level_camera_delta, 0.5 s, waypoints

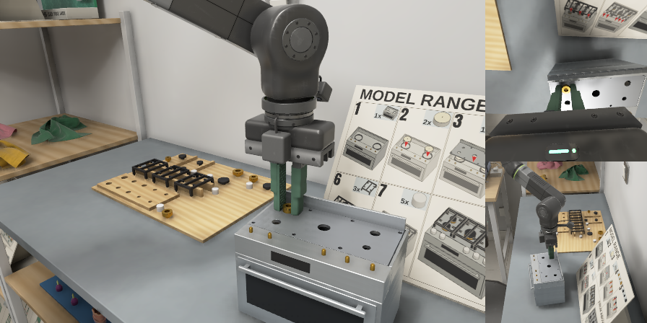R 55 252 483, 0 100 0, 83 0 -55, 16. Base. Camera 393, -1 36 93, 100 4 0

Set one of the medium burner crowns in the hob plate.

R500498500500500500515 B500500500
